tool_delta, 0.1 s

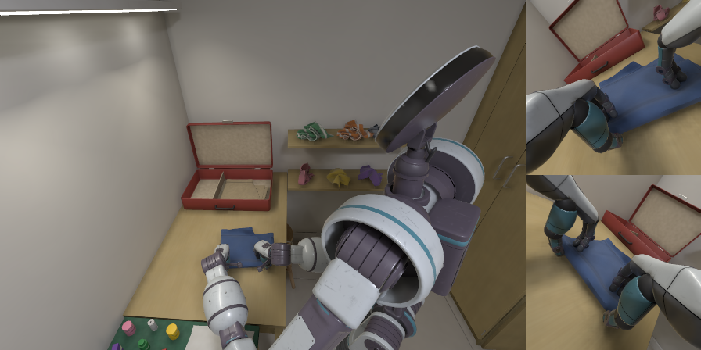R -60 1029 768, -7 99 14, -46 -15 87, 45, tips 21 22 153, 30 88 155, 6 88 155. L -238 1030 760, -2 99 16, 13 16 -98, 37, tips 21 -28 153, 30 -85 155, 6 -86 155. Base. Camera 1056, -3 56 83, 100 6 0

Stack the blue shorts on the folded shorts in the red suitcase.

R500503502497500500491t500505500i500494500m500495500 L500496503504501500492t500495500i500505500m500505500 B500500500
